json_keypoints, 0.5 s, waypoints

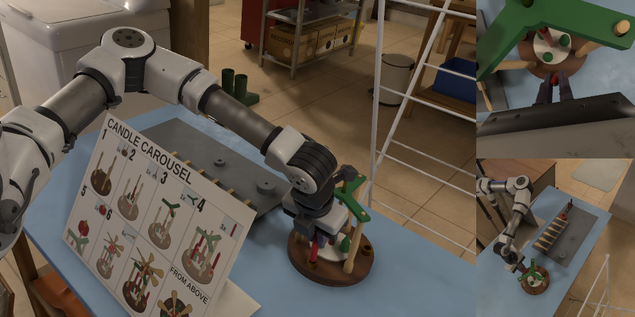R 751 -171 101, 35 3 -93, 8 -100 0, 13. Base. Camera 199 -473 685, 60 57 -56, 71 -70 5
{"arm": {"points": [709.0, -174.9, 213.3, 750.2, -154.9, 101.2, 752.8, -187.7, 101.1]}, "base": [0.0, 0.0, 0.000]}

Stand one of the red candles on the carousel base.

{"arm": {"points": [708.9, -175.3, 203.3, 750.5, -161.2, 91.2, 752.5, -181.3, 91.2]}, "base": [-0.7, -0.2, 0.000]}
